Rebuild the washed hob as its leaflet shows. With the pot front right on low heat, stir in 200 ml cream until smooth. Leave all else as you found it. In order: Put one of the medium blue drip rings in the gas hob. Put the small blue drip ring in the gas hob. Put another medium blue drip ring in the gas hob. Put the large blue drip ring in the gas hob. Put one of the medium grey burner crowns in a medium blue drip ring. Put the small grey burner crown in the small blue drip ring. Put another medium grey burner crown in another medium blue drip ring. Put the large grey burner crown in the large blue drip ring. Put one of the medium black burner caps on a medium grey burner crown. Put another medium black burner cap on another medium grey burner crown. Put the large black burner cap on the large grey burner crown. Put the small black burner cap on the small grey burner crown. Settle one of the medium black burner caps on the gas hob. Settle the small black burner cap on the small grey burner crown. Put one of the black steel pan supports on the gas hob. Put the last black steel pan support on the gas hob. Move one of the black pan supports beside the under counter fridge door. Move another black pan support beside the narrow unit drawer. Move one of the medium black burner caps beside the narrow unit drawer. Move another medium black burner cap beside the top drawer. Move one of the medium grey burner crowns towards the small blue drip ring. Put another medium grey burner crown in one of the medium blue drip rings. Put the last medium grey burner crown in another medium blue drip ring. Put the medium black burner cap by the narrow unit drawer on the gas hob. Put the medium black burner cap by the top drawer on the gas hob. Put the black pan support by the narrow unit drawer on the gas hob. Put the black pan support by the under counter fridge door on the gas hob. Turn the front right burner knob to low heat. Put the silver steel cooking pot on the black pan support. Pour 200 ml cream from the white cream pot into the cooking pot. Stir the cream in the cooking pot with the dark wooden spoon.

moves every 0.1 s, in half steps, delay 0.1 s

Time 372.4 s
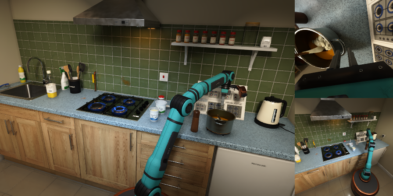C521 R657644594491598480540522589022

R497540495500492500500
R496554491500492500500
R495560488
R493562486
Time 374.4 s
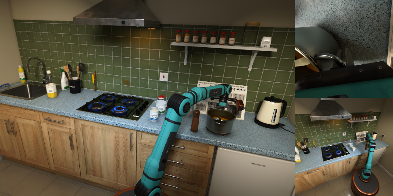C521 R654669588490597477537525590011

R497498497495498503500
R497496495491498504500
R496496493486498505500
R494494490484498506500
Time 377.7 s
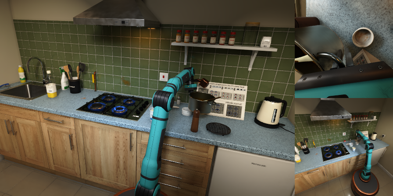C521 R599643618516594469457535583010

R356464505485452492500
R355464503486452490500
R358466499488452489500
R359466495490452489500
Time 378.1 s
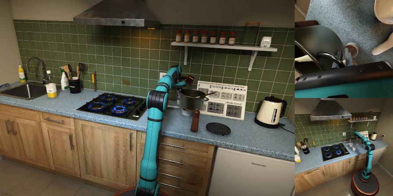C521 R575640621524594475436535568010

R361468494488452489500
R361468494491450487500
R359472495491452487500
R357474495493452486500
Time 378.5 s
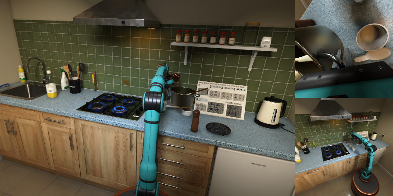C521 R552637621530594483419535548010

R355476494493456486500
R354480496496458484500
R354484496495460486500
R353486496496460484500
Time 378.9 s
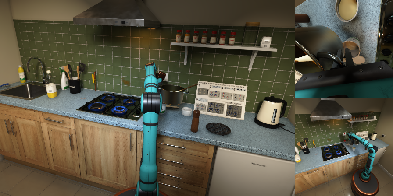C521 R529635621534594491410535524010

R353488496498460485500
R352488498498458485500
R354490500500458485500
R354492500500458485500
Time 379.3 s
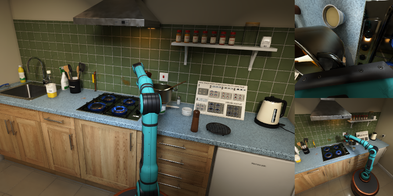C521 R504635621535594499406535502010

R354498500502458484500
R352502498502458484500
R354506498504462484500
R354508498504466484500
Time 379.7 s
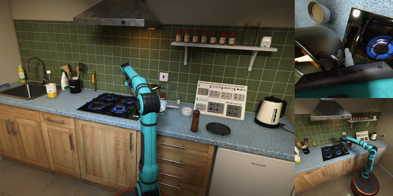C521 R480636622534594508409535479010

R354512498503472486500
R354516500506472485500
R355522501506474485500
R357522501508472485500
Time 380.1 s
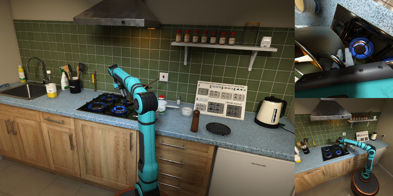C521 R456640622532594513414535462010

R364524501508474485500
R373528503509476488500
R398534503509482488500
R425540504509490488500
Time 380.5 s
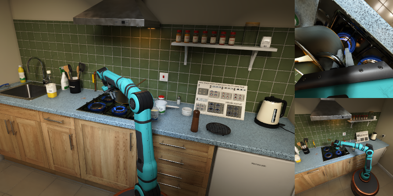C521 R434646622529594519421535449010

R454534503
R474526504510500486500
R489510501
R498496500
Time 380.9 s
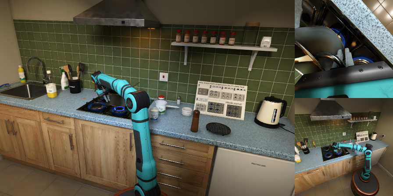C521 R423655623527594520424534445010

hold
hold
R502486499513498483500
R502486499516500479500
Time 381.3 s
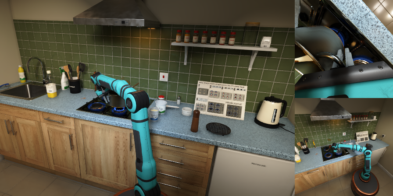C521 R422656623528594520424534445010

R504490499517500475500
R506502501517500475500
R510514502517500475500
R512524503517500475500
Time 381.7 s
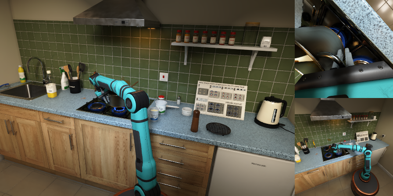C521 R423657623533592523426540446010

R510526502
R504524499
R502520499509500490500
R501510496506500493500
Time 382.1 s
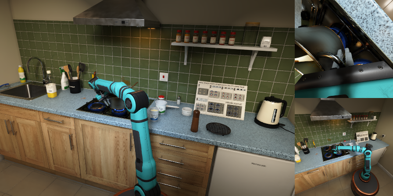C521 R424663624537589526428545447010

R500504494503500497500
R494500490498500501500
R490500489492500506500
R488502491490500508500
